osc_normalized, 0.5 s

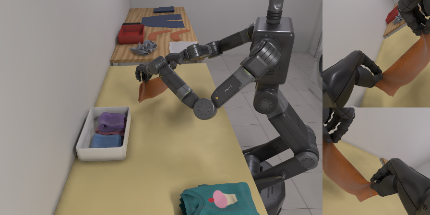R 522 1 182, 33 -18 -93, 91 -21 37, 0, tips 15 35 124, 22 49 125, 3 48 126, -13 47 121, -28 49 109. L 604 153 182, 33 -18 -93, -67 64 -37, 0, tips 19 -37 125, 22 -52 126, 8 -50 126, -13 -47 122, -28 -49 109. Base. Camera 55 1354 823, 30 -79 -53, -94 -34 -3

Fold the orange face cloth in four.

[0.000, 0.002, 0.000, -0.003, -0.002, 0.000, 1.00, 0.000, 0.000, 0.000, 0.000, 0.000, 0.000, 0.000, 0.000, 0.000, 0.000, 0.000, 0.000, 0.000, 0.000, 0.000, 0.000, 0.002, 0.000, -0.003, -0.001, 0.000, 1.00, 0.000, 0.000, 0.000, 0.000, 0.000, 0.000, 0.000, 0.000, 0.000, 0.000, 0.000, 0.000, 0.000, 0.000, 0.000, 0.000, 0.000, 0.000]
